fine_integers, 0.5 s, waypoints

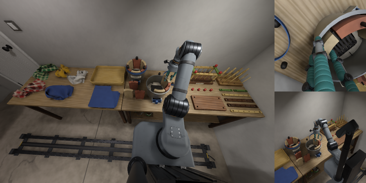R 632 -97 188, -5 9 -99, -100 -1 5, 43. Base. Camera 10 173 900, 54 3 -84, 6 -100 0
63182,-9678,18799,-22050,21962,1514,4304,0,0,0

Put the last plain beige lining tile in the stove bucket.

62905,-8030,24208,-22061,21951,1547,4303,1,57,1
